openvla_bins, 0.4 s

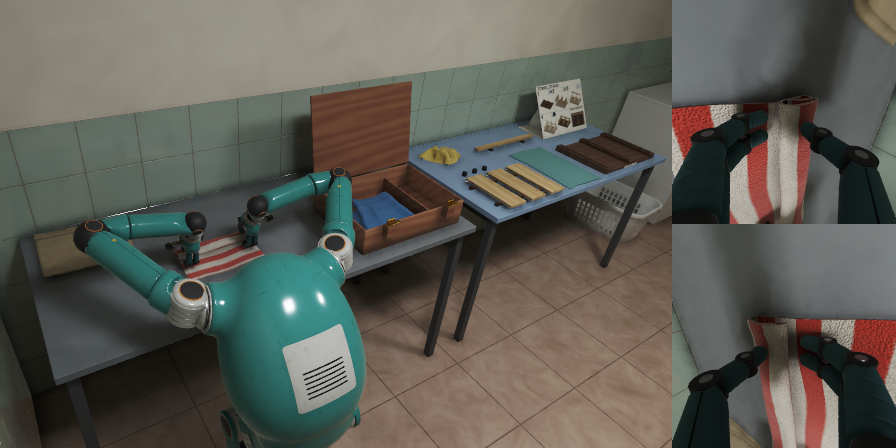R -337 46 1893, -34 45 83, 43 86 -29, 36, tips 0 -27 145, 12 26 146, -12 26 146. L -517 105 1779, -35 46 82, -43 -85 30, 35, tips 0 27 146, 12 -26 147, -12 -25 146. Base. Camera 1153, 8 -83 -55

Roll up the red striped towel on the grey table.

131 128 122 90 139 106 69 128 129 128 128 128 128 128 128 128 131 127 123 89 139 107 70 128 128 128 128 128 128 128 129 128 128 128 128
